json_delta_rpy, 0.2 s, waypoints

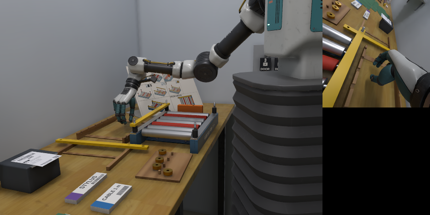R 506 -424 66, 2 2 -100, 59 81 3, 31, tips 15 24 124, 23 70 125, 7 70 125, -10 40 66, -22 39 60. Base. Camera 409 741 380, -4 -97 -22, -100 5 -4

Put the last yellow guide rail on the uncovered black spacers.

{"arm": {"position": {"x": 0.2, "y": 0.7, "z": 0.0}, "rotation": {"roll": -0.3, "pitch": 0.5, "yaw": -0.5}, "thumb": {"thumb_x": 0.2, "thumb_y": -0.4, "thumb_z": 0.0}, "index": {"index_x": 1.0, "index_y": 0.3, "index_z": 0.0}, "middle": {"middle_x": 0.1, "middle_y": 0.6, "middle_z": 0.1}, "ring": {"ring_x": -0.1, "ring_y": 0.9, "ring_z": -0.6}, "little": {"little_x": 0.5, "little_y": -0.8, "little_z": -0.6}}, "base": {"forward": 0.0, "left": 0.8, "turn_left": 5.6}}
